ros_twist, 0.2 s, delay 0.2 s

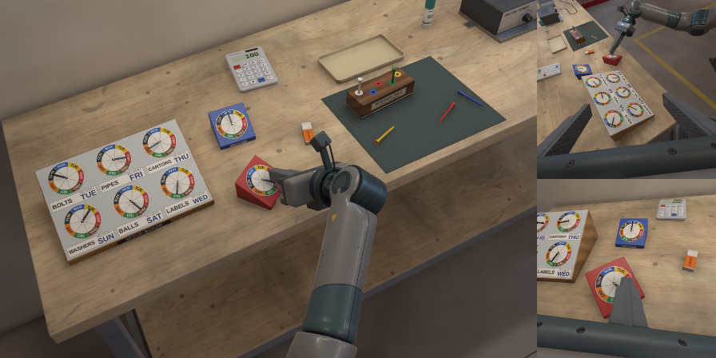R 778 -247 893, 44 70 -56, 73 -65 -24, 0. L 555 183 1136, 25 -71 -66, -94 -34 1, 128. Camera 152 -497 1685, 59 25 -77, 32 -95 -7

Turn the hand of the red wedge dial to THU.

right_twist: {linear: {x: -0.032, y: -0.111, z: 0.126}, angular: {x: 0.00, y: 0.00, z: 0.04}}
right_gripper: {position: 0.040}
left_twist: {linear: {x: 0.000, y: 0.000, z: 0.000}, angular: {x: 0.00, y: 0.00, z: 0.00}}
left_gripper: {position: 0.128}
